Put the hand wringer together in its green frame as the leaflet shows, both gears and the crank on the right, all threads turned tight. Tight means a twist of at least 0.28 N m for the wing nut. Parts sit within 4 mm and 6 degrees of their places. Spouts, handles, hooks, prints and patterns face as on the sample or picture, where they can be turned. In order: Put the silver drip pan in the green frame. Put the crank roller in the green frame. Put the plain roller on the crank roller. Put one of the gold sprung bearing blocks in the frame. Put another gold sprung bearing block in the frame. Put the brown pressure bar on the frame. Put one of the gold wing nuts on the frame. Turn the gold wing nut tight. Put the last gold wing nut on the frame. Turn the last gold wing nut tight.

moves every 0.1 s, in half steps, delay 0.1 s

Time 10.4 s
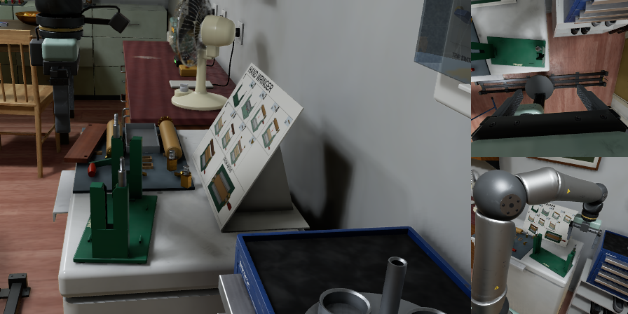C521 R436578470500600500520500402110e348514492

hold
B500504500
B500514500
B500527500
B501540500
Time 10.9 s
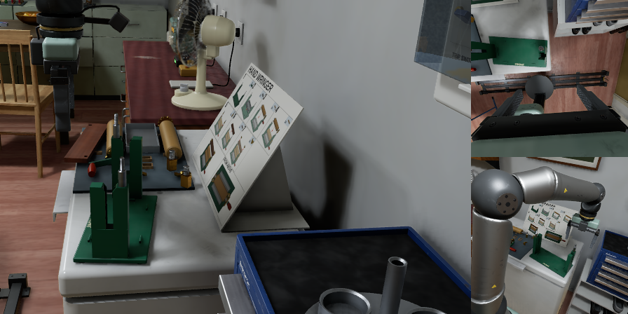C521 R435578473500600500520500402110e348514494

B501550500
B500557500
B501560500
B501560500
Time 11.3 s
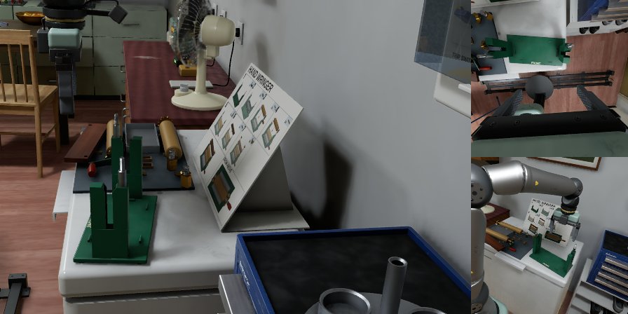C521 R431578496500600500520500402110e344514515

B500557500
B501550499
B501541499
B500530500
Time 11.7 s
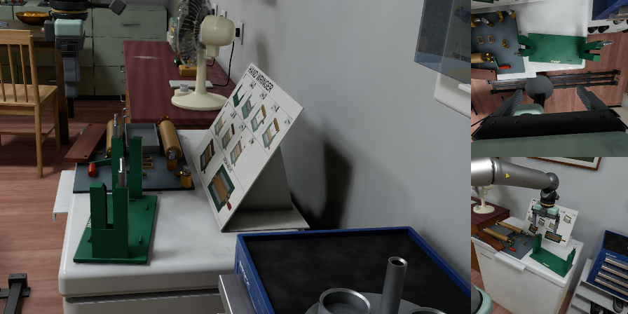C521 R427578520500600500520500402110e339514540

B500517500
hold
hold
hold
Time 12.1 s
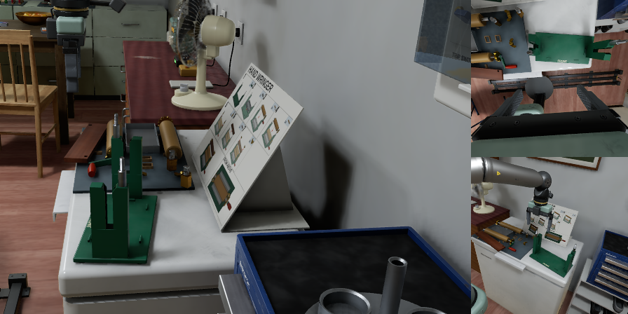C521 R425578526500600500520500402110e337514548

hold
hold
R503512528500490500496
R509526558500478500490
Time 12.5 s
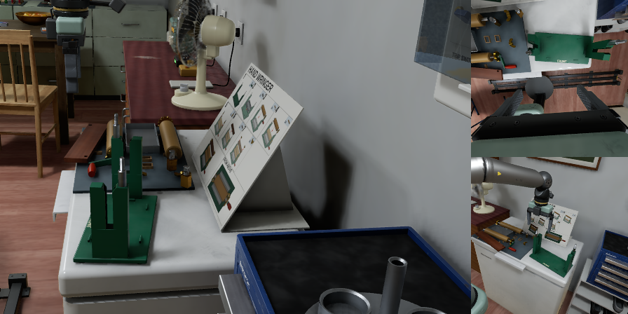C521 R425578526500600500521500402109e338514548

R513536584500466500500
R515544599500460500494
R516546610500456500500
R516548610500456500493
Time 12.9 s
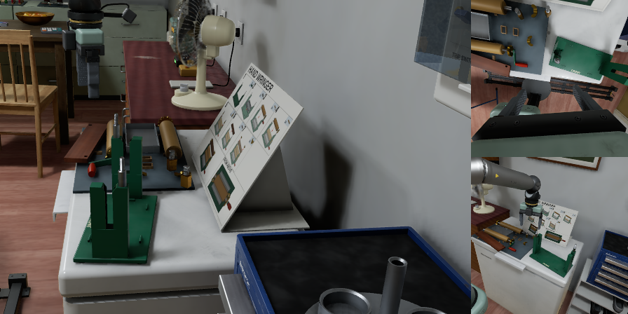C521 R428587546500600500546500411094e338514550

R517548608500456500500
R516548610500456500494
R516546610502458499500
R516546610502458499494
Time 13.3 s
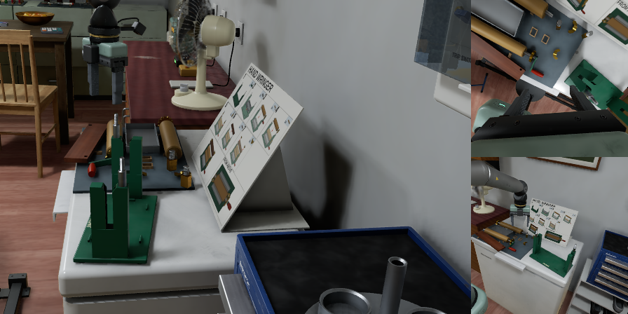C521 R432597571500600499573500432081e345515553

R516548610500456500500
R516548610500456500493
R516548610500456500500
R516548610501456498494
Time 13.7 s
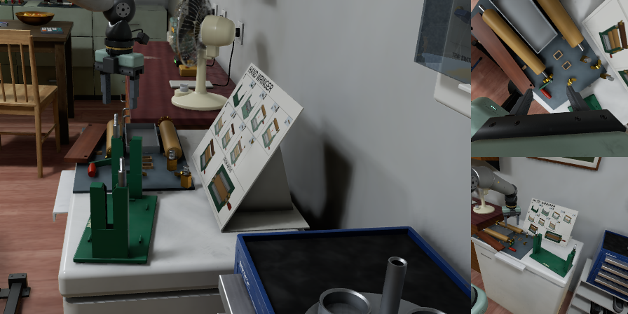C521 R435608595500600499592500460068e357519557

R516548610502458499500
R516546610502458501494
R517546608500456500500
R516546604501458498496
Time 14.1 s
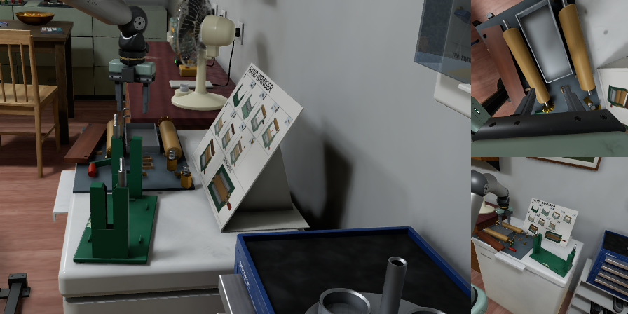C521 R439619620499600500600501493056e371527566

R512538588501466498500
R509528567500474500500
R505514535502486501500
R504506509
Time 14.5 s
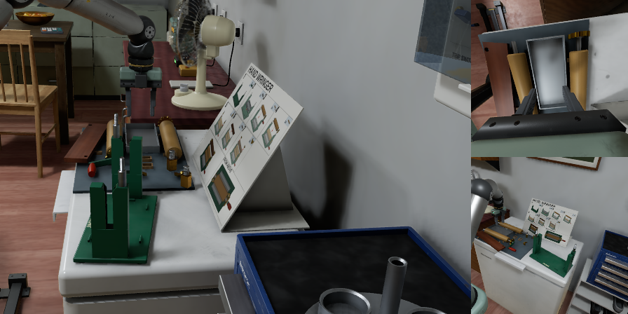C521 R441626638499600499599501517052e381537576

R500500500
R500500500500500500500
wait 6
R501498498
hold
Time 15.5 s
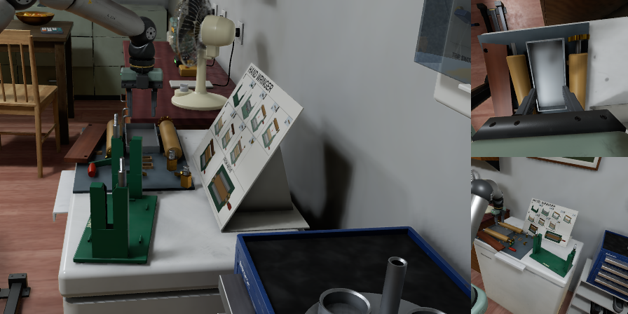C521 R441627638500600500598500518052e382538576

R500500500
hold
R499514502
R499534502501498498500
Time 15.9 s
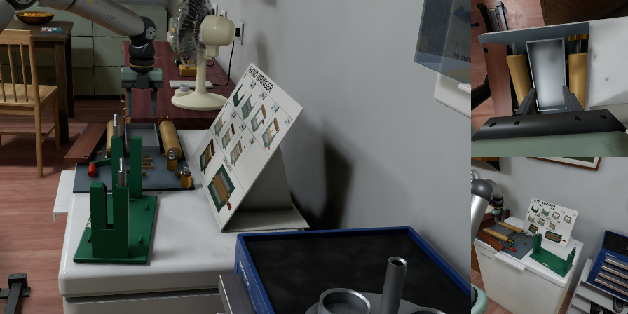C521 R442627638500600500598500518052e382538576

R499554504
R499564504500498500500
R499560504
R499544502
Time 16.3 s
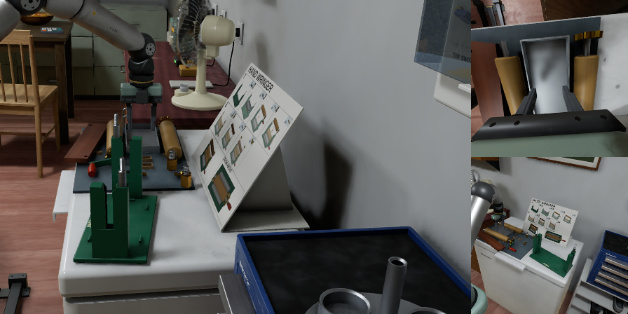C521 R441639639500600500598500519052e385541578

R498528499
R500514500
R500504500500500500516
hold
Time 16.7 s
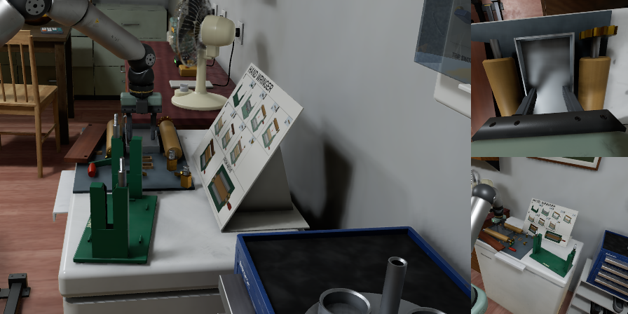C521 R441644639500600500598500519052e387543579

hold
hold
hold
hold
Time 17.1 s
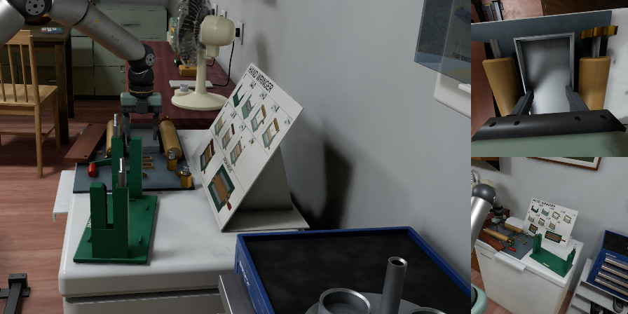C521 R441644639500600500598500519064e387543579

hold
R500466500
R500428500
R500396500
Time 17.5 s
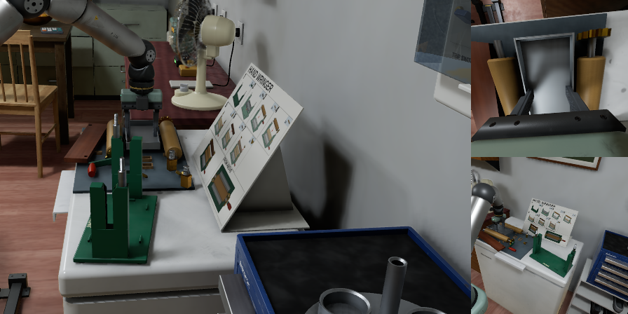C521 R441639639500600500598500519064e386542579

R500382500500502500500
R500372500
R500370500500502500500
R501372498
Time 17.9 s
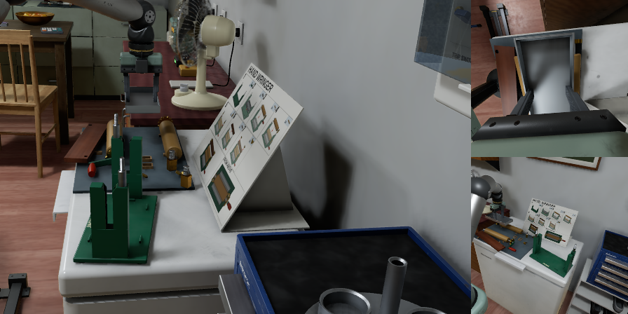C521 R441612639500600500598500518064e379535576

R498372493500502500500
R500380469
R501396440498502499500
R501426409500504500500
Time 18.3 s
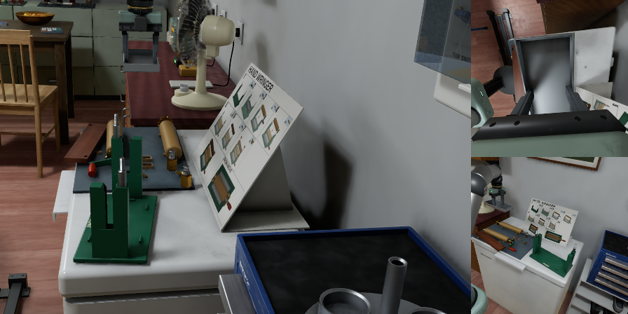C521 R441585634501600500599499517064e374531574

R501456388
R501480374499502502500
R499494371
R501500372500502500500
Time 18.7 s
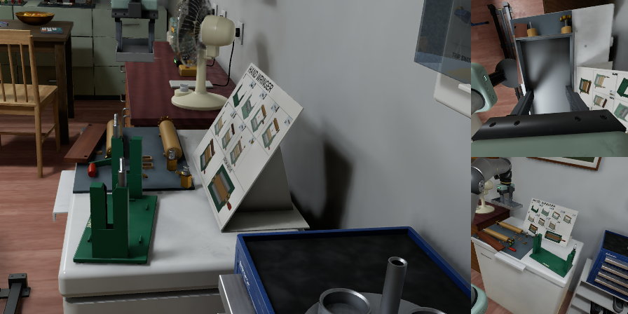C521 R441577609500600500599500515064e365523563

R502500370
R502500370498502499500
R501500372498504499500
R500498369
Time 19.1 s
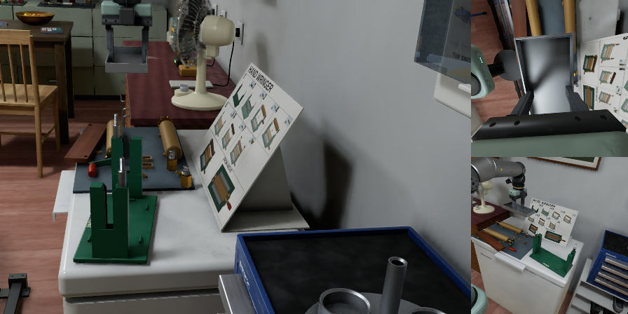C521 R442577580501600500599499513064e356518553

R501498372
R501500372500502500500
R502500370
R499498371499502502500
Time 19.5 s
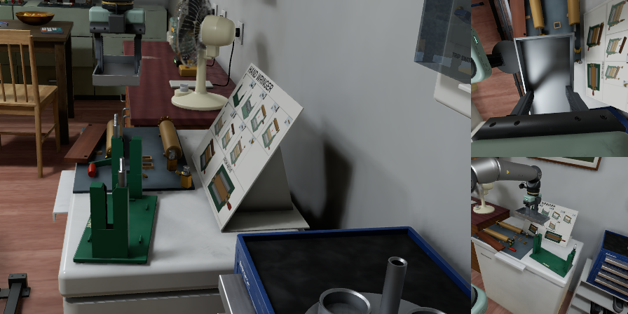C521 R442577551501600500599499511064e351517548

R501502374
R502518376498502499500e510508461
R500540382498504499500
R500574409
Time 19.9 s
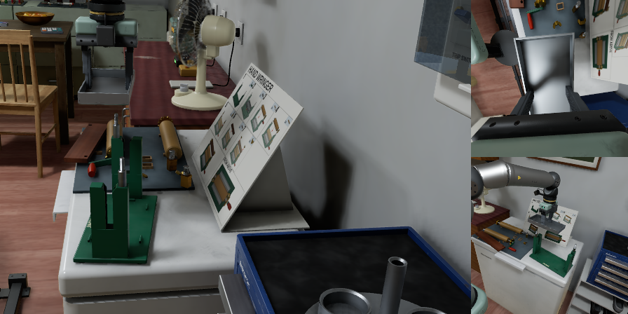C521 R442580522500600500600500510064e352518540

R501602440500502500500
R502618469500504500500
R501626488
R500626500498502499500
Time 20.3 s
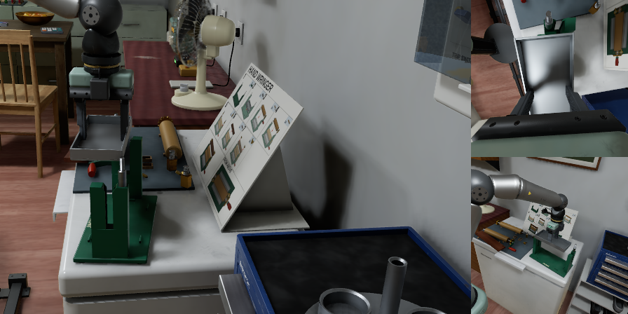C521 R442603511500600501600500507064e357521534

R499622502
R499604502
R500580500500502500500
R499542502
